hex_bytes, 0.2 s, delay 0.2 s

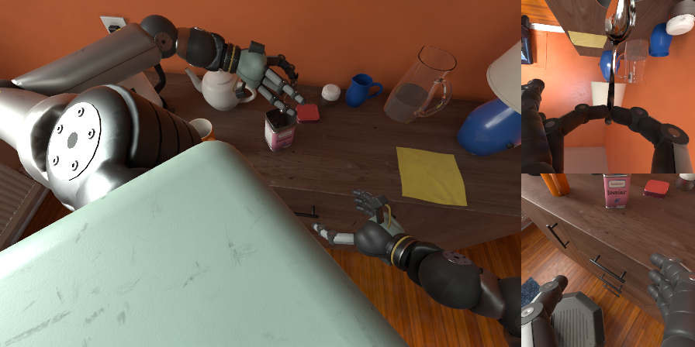R 183 527 185, -39 65 65, 86 0 51, 106, tips 0 -63 145, 23 61 147, 0 61 147, -23 61 147. L 84 391 475, 94 34 -4, 4 -1 100, 2, tips 0 12 128, 23 -84 142, 0 -7 132, -23 -89 140. Camera 634, 0 87 49, 100 0 0

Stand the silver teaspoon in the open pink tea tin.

80080080080080080027780080080080080080080080080080080080097D8018628007F3800FFF80080080080080E80A800800800800841827
